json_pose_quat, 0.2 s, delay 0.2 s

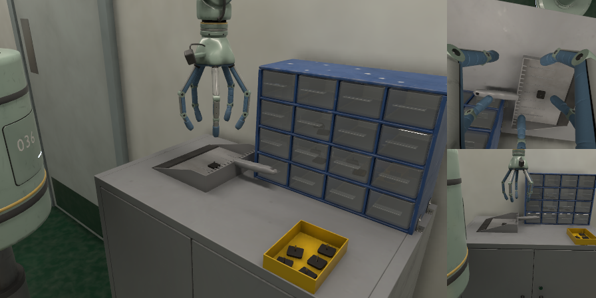R 509 126 1076, 0 -1 -100, 0 100 -1, 107, tips 0 -66 192, 54 -18 192, 33 46 192, -33 46 192, -54 -18 192. Camera 465 -666 1337, 8 92 -38, 100 -8 1
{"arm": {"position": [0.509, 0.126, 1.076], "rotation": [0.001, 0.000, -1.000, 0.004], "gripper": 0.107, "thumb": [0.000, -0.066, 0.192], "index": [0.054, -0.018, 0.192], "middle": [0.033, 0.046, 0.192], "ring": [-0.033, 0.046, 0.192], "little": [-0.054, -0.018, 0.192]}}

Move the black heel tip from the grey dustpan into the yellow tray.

{"arm": {"position": [0.508, 0.202, 1.041], "rotation": [0.000, 0.000, -1.000, 0.000], "gripper": 0.073, "thumb": [0.000, -0.051, 0.192], "index": [0.035, -0.011, 0.192], "middle": [0.022, 0.030, 0.192], "ring": [-0.022, 0.030, 0.192], "little": [-0.035, -0.011, 0.192]}}
